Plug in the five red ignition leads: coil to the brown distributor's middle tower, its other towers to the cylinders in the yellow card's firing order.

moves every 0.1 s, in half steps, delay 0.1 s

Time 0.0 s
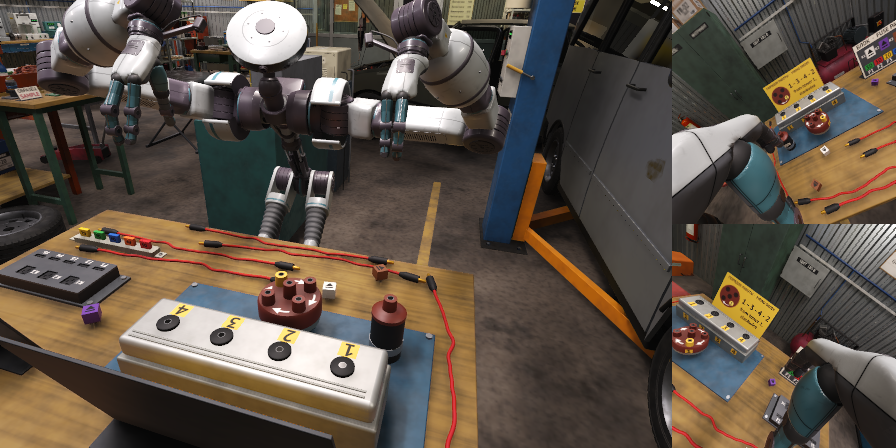C528 R406556443501600501480501402119t521486652i530630654m506630655e317539525 L531560450500600499519501598119t522514652i530370654m506370654e610574530

hold
Li499500500m500502500
Li497500500m500524498
Li494500500m500553482
Li493500499m502566454
Lm503548449
Lm502521464
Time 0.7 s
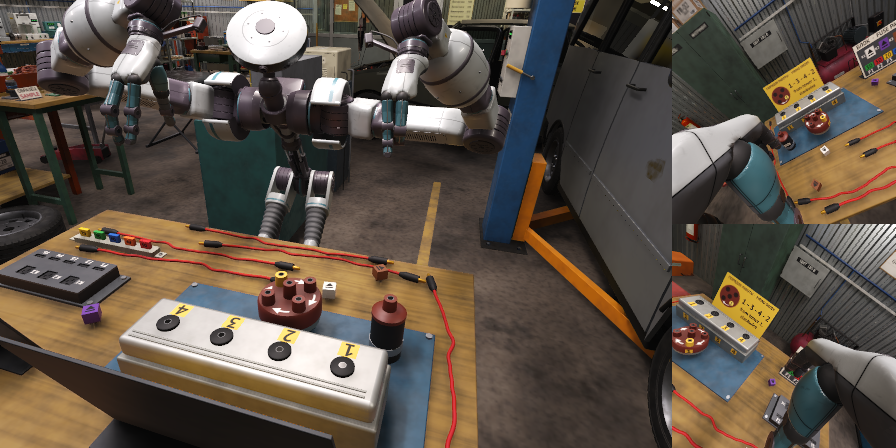C528 R406556443501600501480501402119t521486652i530630654m506630655e317539525 L531560450500600499519501598090t522514652i523373654m507435622e610574530

hold
Lm500502492
Lm500500494
Ri499500500m500498500
Ri497500500m500476498
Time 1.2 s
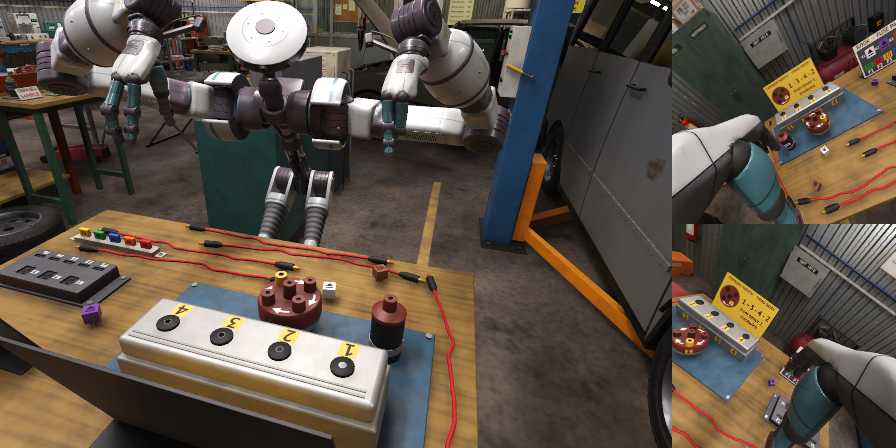C528 R406556443501600500480501402119t521486652i530630654m506630655e317539525 L531560450500600499519501598083t522514652i522374654m508446594e610574530

Ri494500500m501446482
Ri493500499m502434454
Rm502452449
Rm502480464
Rm501495485
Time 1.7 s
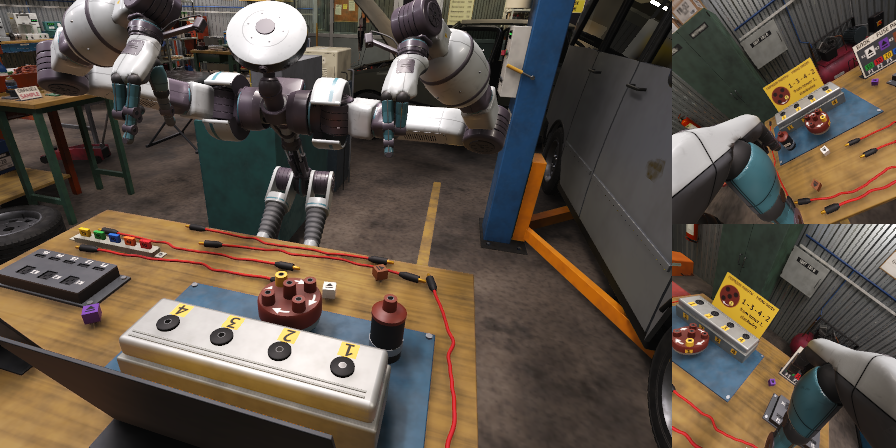C528 R406556443501600500480501402085t521486652i522626654m508557606e317539525 L531560450500600499519501598083t522514652i522374654m508445593e610574530

Rm500498492
Rm500499494
Rm500500496 B500501500
B500503500
B499506499
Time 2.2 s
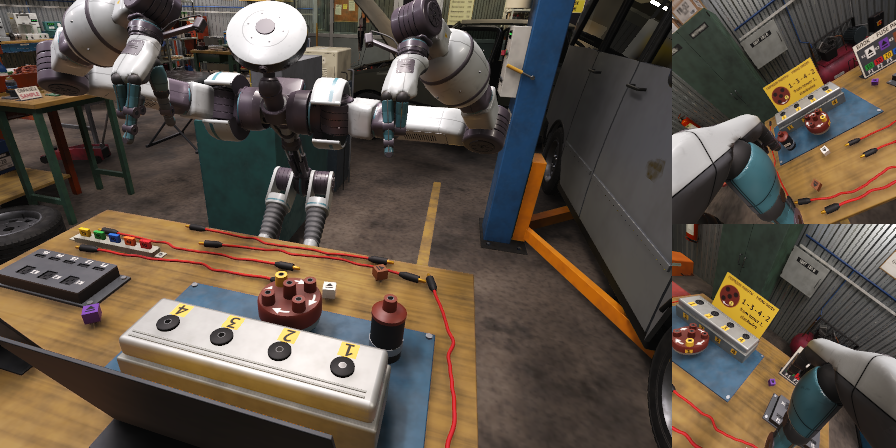C528 R406556443501600500480501402083t521486652i522625654m508554593e317539525 L531560450500600499519501598083t522514652i522374654m508445593e610574530

B499509499
B498512499
B498515498
B498518498
B498521498
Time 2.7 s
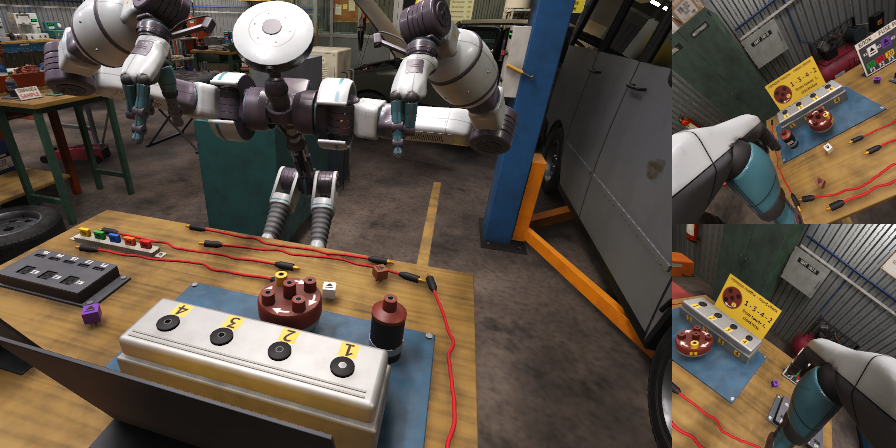C528 R411556443501600500479501402083t521486652i522625654m508554593e322539525 L536560449500600499520501598083t522514652i522374654m508445593e614574529

B497523497
B497525497
B497528497
B497530497
B496532496
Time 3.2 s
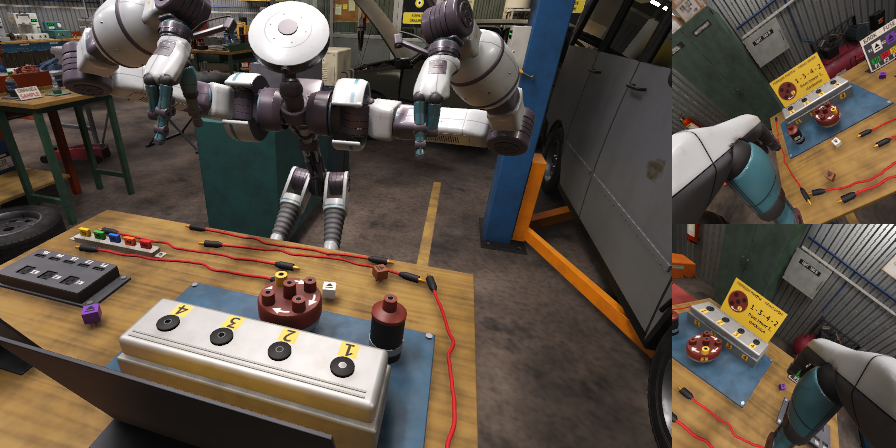C528 R422556442501600500478501402083t521486652i522625654m508554593e333539525 L547560447500600499520501598083t522514652i522374654m508445593e626574527

B496534496
B496536496
B495537496
B495538495
B495539495
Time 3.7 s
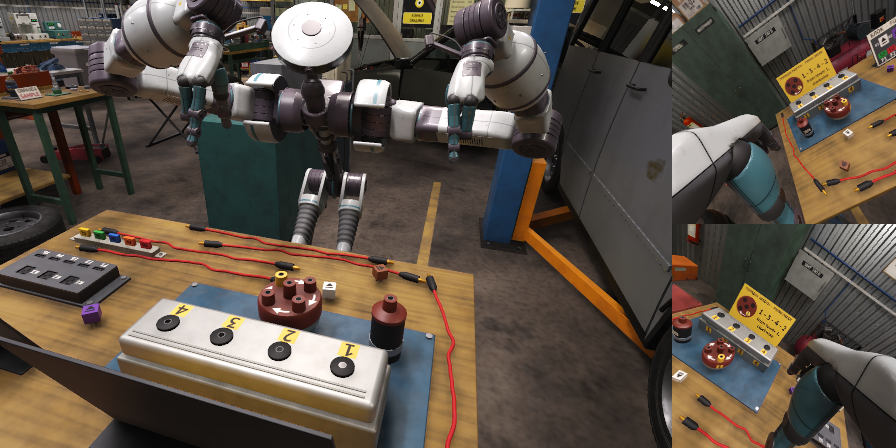C528 R438556441501600500477501403083t521486652i522625654m508554593e350539525 L563560444500600499522501598083t522514652i522374654m508445593e643574523

B496540495
B495541496
B495542496
B495541495
B496541495
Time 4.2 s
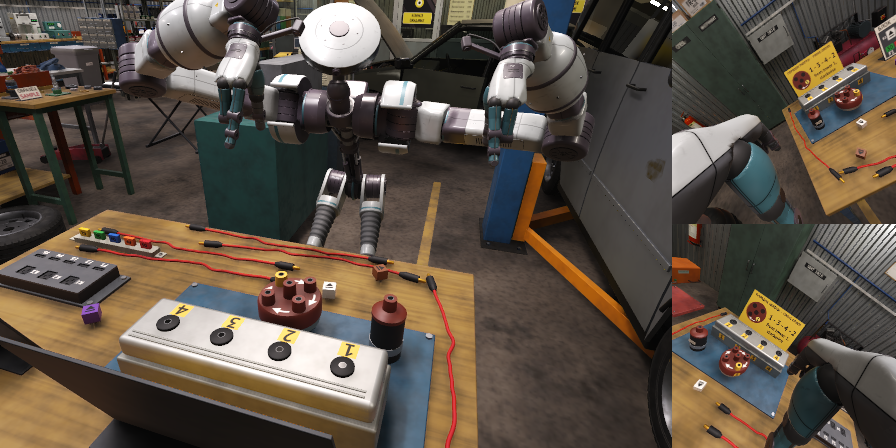C528 R457556440501600500475501403083t521486652i522625654m508554593e370539525 L582560440500600499524501597083t522514652i522374654m508445593e663574518

B495541495
B495540496
B495539496
B496538496
B496537495
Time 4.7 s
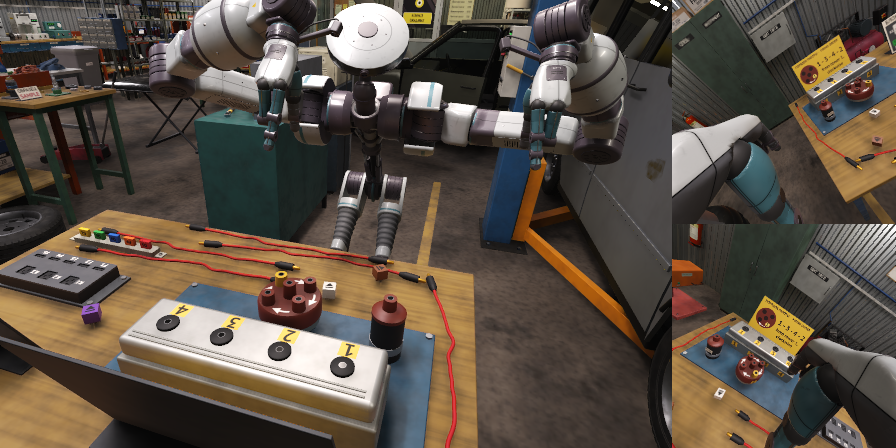C528 R475556438501600500474501403083t521486652i522625654m508554593e390539525 L600560437500600499525501597083t522514652i522374654m508445593e682574513

B496536495
B496535496
B496533497
B496530497
B497528497
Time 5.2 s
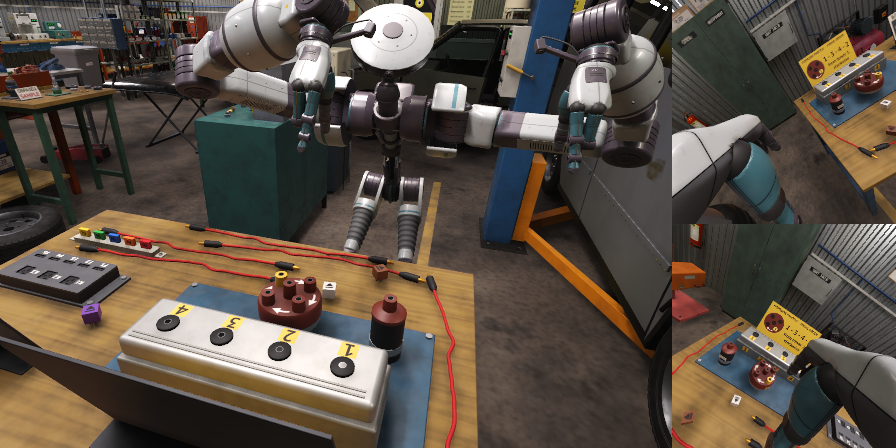C528 R492556436501600500472501404083t521486652i522625654m508554593e410539524 L617560432500600499527501596083t522514652i522374654m508445593e702574507

B497525497
B497523497
B497521497
B498518498
B498515499
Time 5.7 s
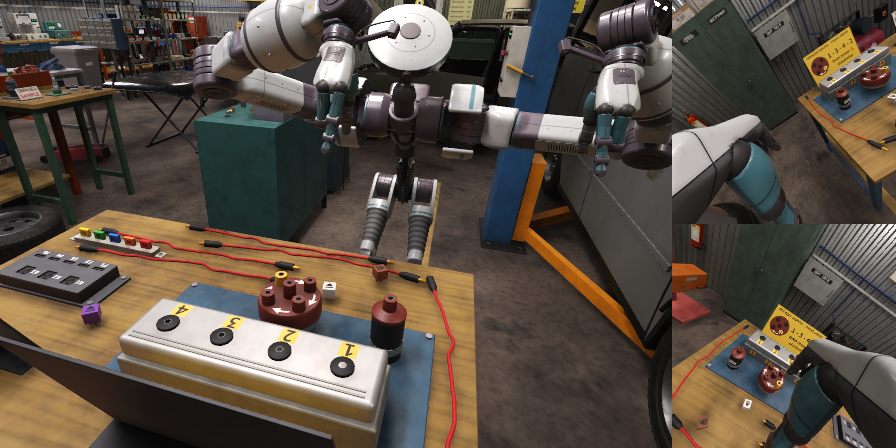C528 R501556435501600500471501404083t521486652i522625654m508554593e419539524 L626560430500600499528501596083t522514652i522374654m508445593e711574504

B499512499
B499509499
B499506499
B499503499
hold
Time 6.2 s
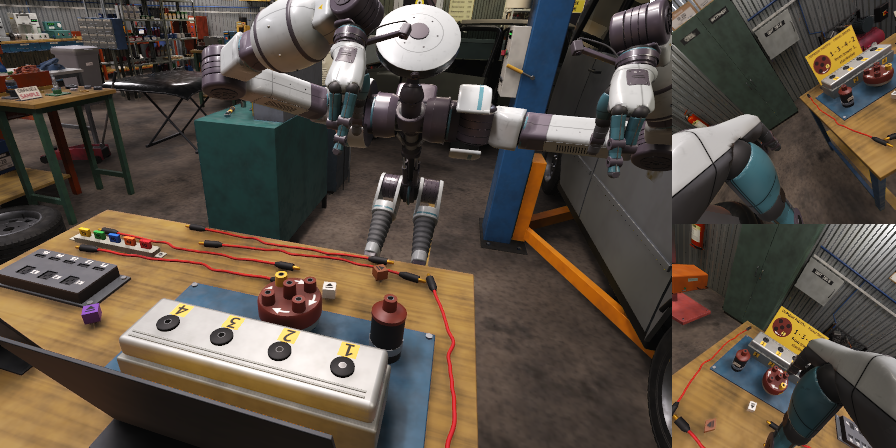C528 R506556434501600500471501404083t521486652i522625654m508554593e425539523 L631560429500600499528501596083t522514652i522374654m508445593e717574502

hold
hold
hold
hold
hold
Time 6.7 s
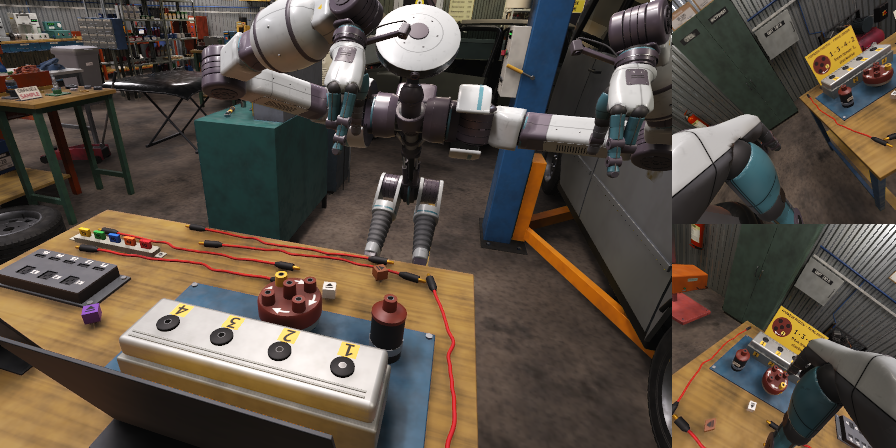C528 R505556434501600500471501404083t521486652i522625654m508554593e425539524 L630560429500600499528501596083t522514652i522374654m508445593e717574502

hold
R497502500i499499500 L497502500i500501500
R485510506t500503501i499496500 L483508502t500497501i500504501
R472520514t500507501i500493500 L466516505t500493501i500506500
R450532523t500510501i500493499 L443526510t500490501i499506499
R434542528500500503500t500511501i500493499 L423530513t499489501i499507499
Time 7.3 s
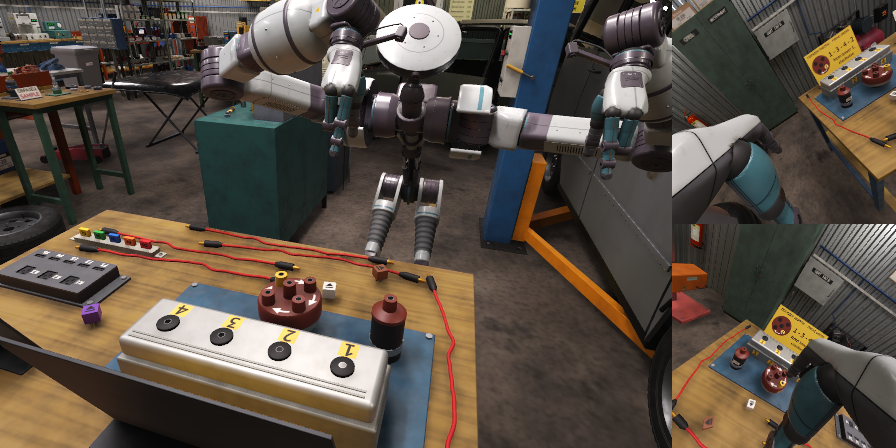C528 R503558436501600500471501404077t522489653i521619656m508554593e422541526 L628562430500600499528501596077t522511653i522381656m508445593e716574501

R423550533504500508500t500510500i500493499e454528555 L408534514501500498500t500490500i500508499
R419552535504500511500t500510500i500492500e458526556 L399534515502500497500t500490500i500509500
R419552535505500514500t500511500i500490496e459526559 L398534514502500494500t500489500i500510496
R419552535506500515500t500509498i501490490e465526554 L396534512504498491500t500491499i501510490
R419552535507502518500t500510492i502490485e468522553 L394534511506498489500t500490493i502510485e420484420
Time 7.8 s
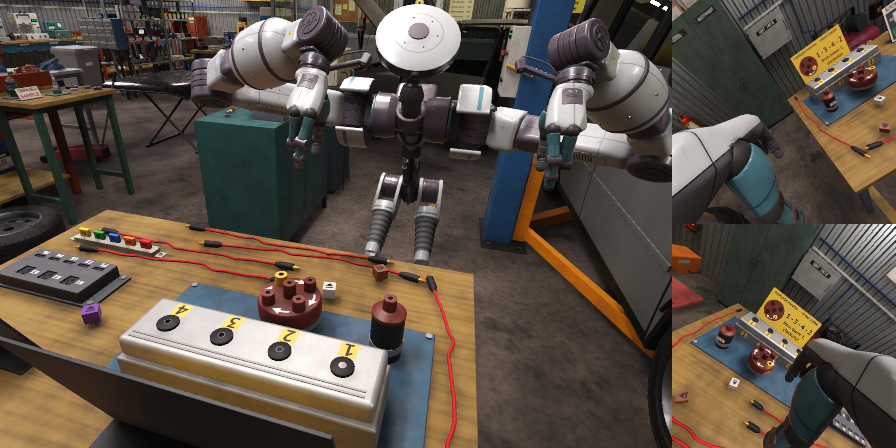C528 R483570444493600502471500404053t522506653i522605654m508554593e411549540 L604570433502600500528499596053t521494653i521395654m508445593e704577485

R419552535507502518500t502510486i503491485e471522553 L394534511507498488500t502490487i503509485e423456433
R421552536507500518500t502510482i502491490e472524554 L396534512505498486500t502490483i502509490e429438445
R423552537507500518500t502507487i502491496e473526557 L398536514502500487500t502494487i502509496e423430453
R423554537507500518500t501507493i501494499e473526560 L398538514502500487500t501493492i501509499e420432450
R423554537505500516500t500508498i501495500 L398540514502500487500t500492497i500505500e411432456
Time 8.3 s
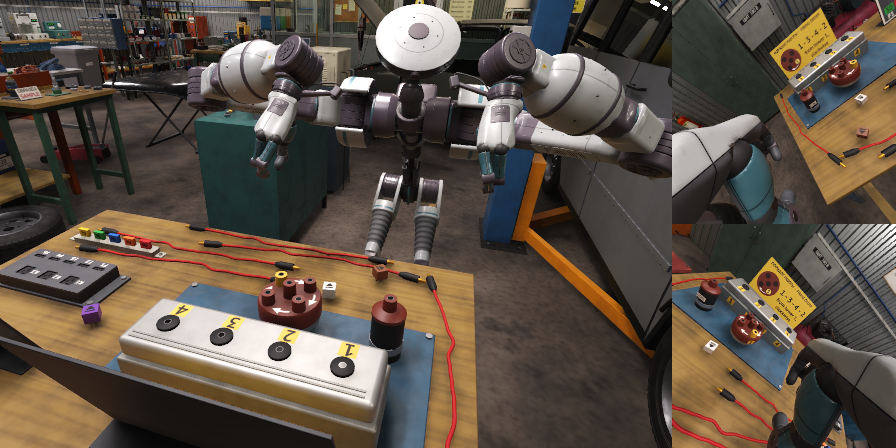C528 R459585455477597509470501405027t524524634i525587635m508554593e401557558 L575581436515599505525491596027t524477635i525413635m508445593e679562465

R420554538505500516500t500510500i500496500 L399544512501500486500t500490499i500503500e404426461
R420556540507500518500t500501501i501496499m500500498 L402546514499500484500t500499501e396438462
R421556543505500516500t500498500i500499500m500500499 L405546517498500483500t500497498i501508497m500500497e392440467
R423558543505500516500t500500499 L410552518496500482500t500501499i500501500m501500500e387450471
R421558543504500518500t500504500m500500501 L415550517492500481500t500496500m500500501e383444480
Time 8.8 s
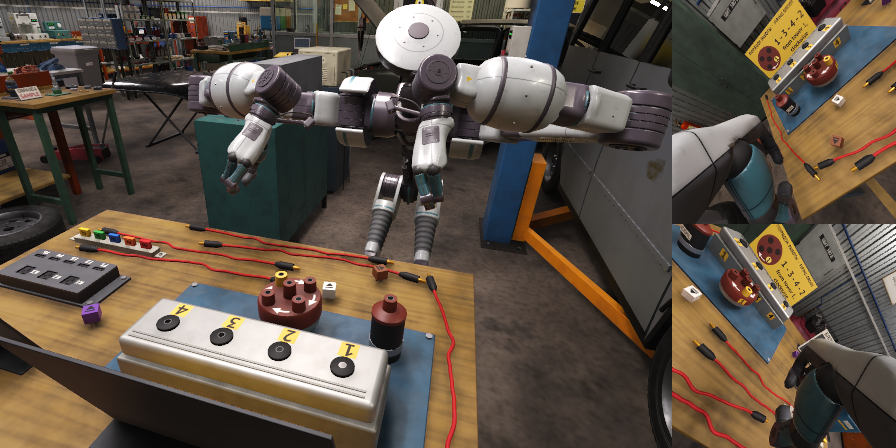C528 R440598464464592513470502405018t524530634i526582635m508554592e397563571 L552591439528596506523487596017t524470634i526419635m508445592e657548457

R422558544504498518500t500505500 L421552519490500480500t500496499i500501500m500501500e380456483
R424556546504498518500t500504499i501495499m500500499 L429550522488500479500t501491497i502508497m500501496e378462489
R425558547506498519500t501509496i502489496m500500496 L435554524487500478500t500499500i500498500m500500501e374458499
R427558545506498519500t500499500i499500500m500500501 L443554523482500474500m500500502e370464503
R431558543504498518500t500498501m500500502 L452556524480500473500e370466511
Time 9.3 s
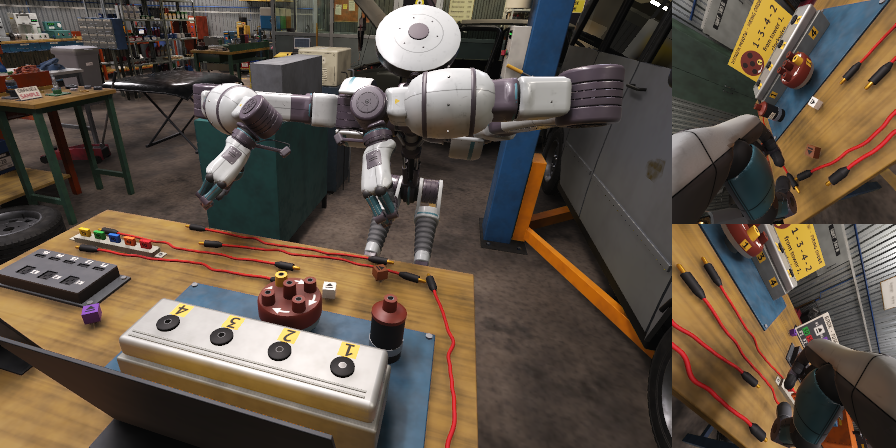C528 R419613476449584517471501404009t525536632i527577634m508554591e394571590 L532605444546589499520491597007t525462631i527424633m509446591e625536453

R440556537502500514500t499496502i499507502 L464556521483500475500i499498501e385468517
R451550529502500511500 L475550517486500482500e408482516
R468540519 L489542512491500488500
R484528511 L496534505
R496514502 L500518500
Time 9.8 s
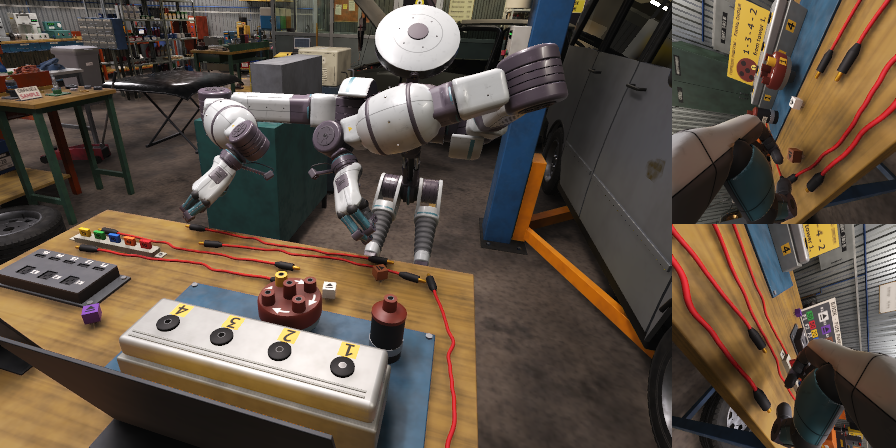C528 R404627485440578518471500404014t524534633i526582635m508554593e393576603 L524618449563577488519500598013t524465633i526417635m508446593e598531456

hold
hold
hold
hold
R497510500
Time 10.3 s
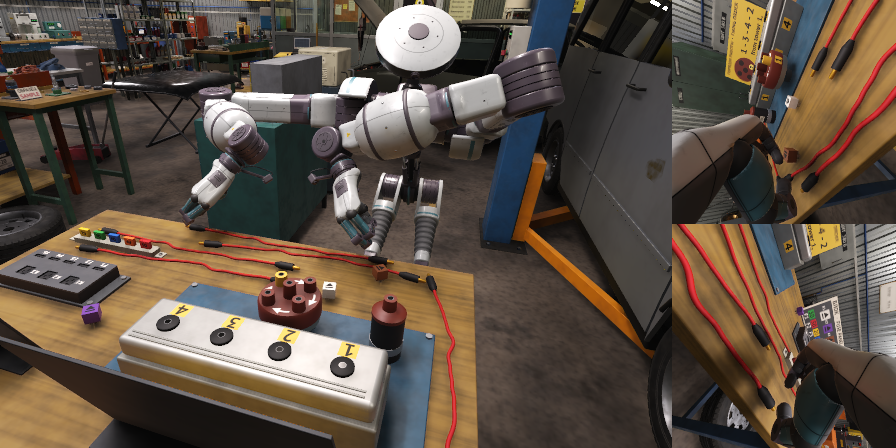C528 R403628486440578518471500404014t524534633i526582635m508554593e394577604 L524620449563577487519500598013t524465633i526417635m508446593e597533455

R496518499500502503500
R493528500
R494532501
R494532501502500501500
R499530502
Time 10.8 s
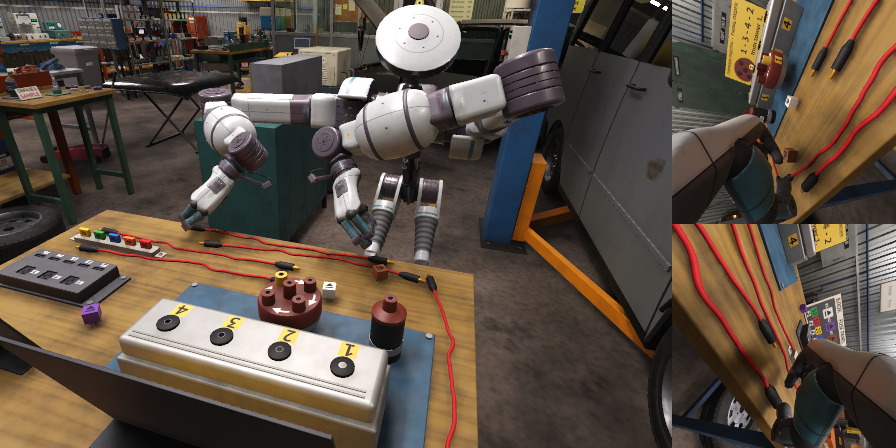C528 R402634486439577519470500405014t524534633i526582635m508554593e393578603 L524620448563577488519500598013t524465633i526417635m508446593e597533455

R501524498
R501514498
R500508500
Ri500500501
R500506500500500500500 L500502500
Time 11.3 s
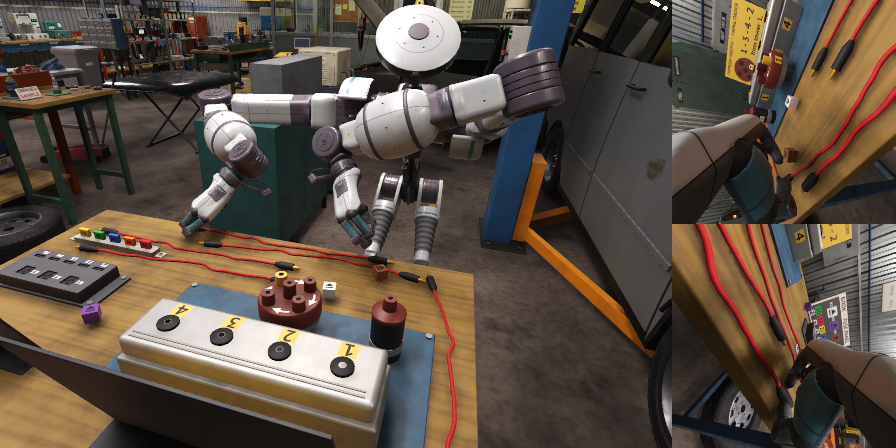C528 R402638486438576519470500404013t524534633i526582634m508554593e393579603 L524620449563577487519500598013t524465633i526417635m508446593e597533455

hold
hold
R500504500t501502500i500499501
Rt500505500i500496501
R500502500
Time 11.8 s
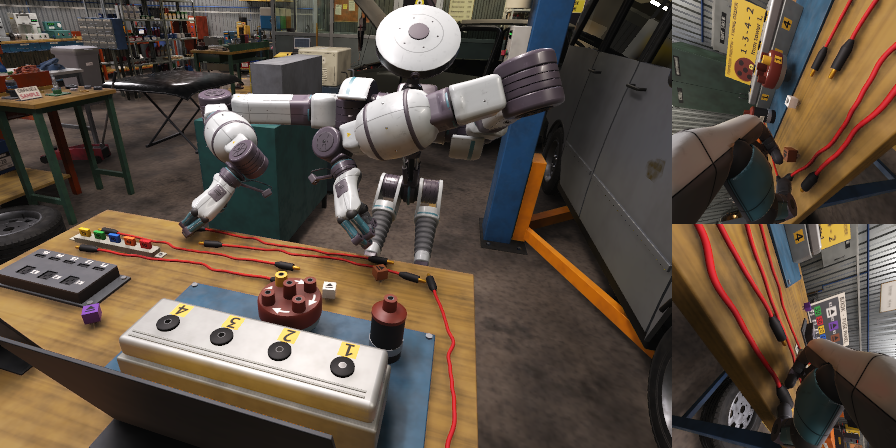C528 R402638485438576519470499405013t524534633i526582635m508554593e393579603 L524620449563577487519500598013t524465633i526417635m508446593e597533455

Rt500499500i501495500
Ri501495500
Ri501495500
Ri500495500
Rt500499500i500495500
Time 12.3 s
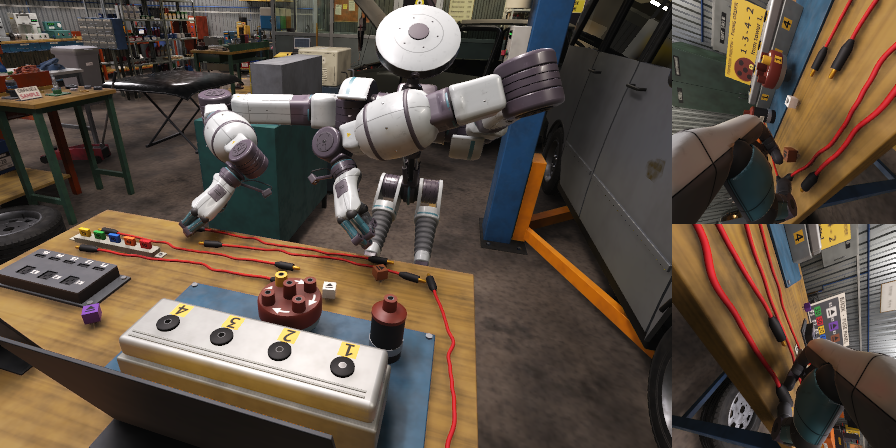C528 R402638485438576519470500404009t524535633i527575635m508554593e393579602 L524620449563577488519500598013t524465633i526417635m508446593e597533455

Ri500495500
Ri500495500
Ri500495500
Ri500498500
Rt501507497i501495497m500500498
